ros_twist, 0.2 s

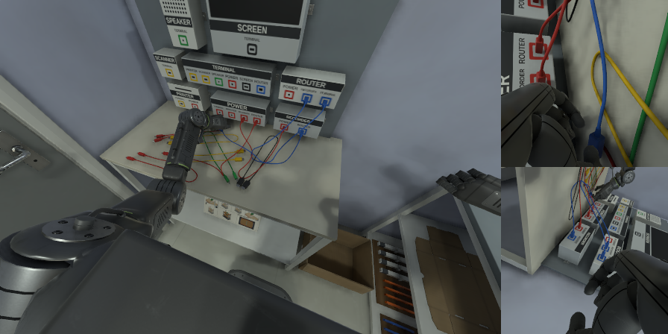R 502 -360 1056, 90 -8 -42, 9 100 0, 13, tips 15 22 90, 15 57 91, 6 36 62, -8 34 55, -18 33 50. L 666 384 876, 53 36 -77, -56 83 0, 13, tips 14 -21 91, 15 -58 91, 5 -37 62, -9 -33 56, -18 -33 50. Base. Head 21 52. Camera 123 26 1394, 57 22 -79, 35 -94 0

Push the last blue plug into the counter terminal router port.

right_twist: {linear: {x: 0.000, y: 0.000, z: 0.000}, angular: {x: 0.00, y: 0.00, z: 0.00}}
right_gripper: {position: 0.013}
right_thumb: {thumb_x: 0.000, thumb_y: 0.000, thumb_z: 0.000}
right_index: {index_x: 0.000, index_y: 0.000, index_z: 0.000}
right_middle: {middle_x: 0.000, middle_y: 0.000, middle_z: 0.000}
right_ring: {ring_x: 0.000, ring_y: 0.000, ring_z: 0.000}
right_little: {little_x: 0.000, little_y: 0.000, little_z: 0.000}
left_twist: {linear: {x: 0.045, y: 0.037, z: 0.011}, angular: {x: -0.02, y: -0.03, z: 0.18}}
left_gripper: {position: 0.013}
left_thumb: {thumb_x: 0.000, thumb_y: 0.000, thumb_z: 0.000}
left_index: {index_x: 0.000, index_y: 0.000, index_z: 0.000}
left_middle: {middle_x: 0.000, middle_y: 0.000, middle_z: 0.000}
left_ring: {ring_x: 0.000, ring_y: 0.000, ring_z: 0.000}
left_little: {little_x: 0.000, little_y: 0.000, little_z: 0.000}
cmd_vel: {linear: {x: 0.000, y: 0.000}, angular: {z: 0.00}}
head: {pan: 0.00, tilt: 0.00}
